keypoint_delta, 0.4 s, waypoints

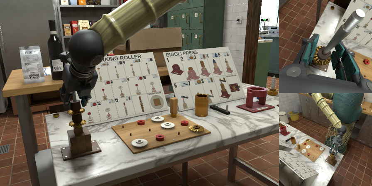R -212 202 688, -38 71 60, 84 -1 54, 42. Camera 373, -1 27 96, 100 4 0

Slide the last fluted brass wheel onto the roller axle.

R533491458481500488520500513
